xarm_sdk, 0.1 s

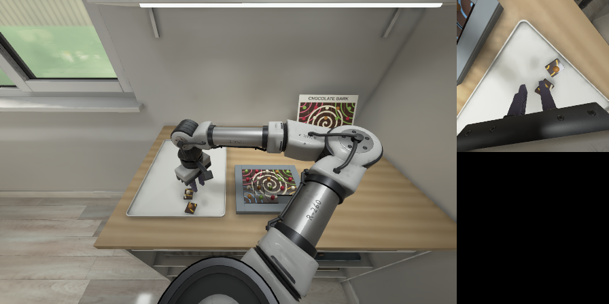R 596 51 73, -1 0 -100, -70 71 0, 25. Base. Head -8 42. Camera 253 -12 534, 74 -10 -67, -14 -99 0
arm.set_servo_cartesian([596.0, 50.6, 73.2, 179.8, -0.3, -135.3])
arm.set_gripper_position(195)
base.move(0.0, 0.0, 0.0)
head.move(-8.1, 42.0)

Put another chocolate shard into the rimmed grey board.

arm.set_servo_cartesian([605.1, 84.7, 64.2, 179.8, -0.3, -134.9])
base.move(-0.2, 0.0, 0.0)
